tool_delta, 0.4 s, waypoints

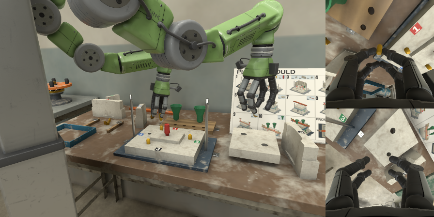R 286 187 604, 0 100 0, 89 0 46, 43, tips 18 -30 147, 18 30 146, -18 29 147, -18 -29 147. L -35 282 852, -20 98 -4, 22 1 -97, 10, tips 18 11 146, 18 -14 147, -18 -6 146, -18 6 146. Base. Camera 371, -1 29 96, 100 4 0

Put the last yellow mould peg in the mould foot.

R500500500500500500499t500500500i500500500m500500500r500500500 L445573510505499530490t500495498i500508497m500507497r500493497 B500500500
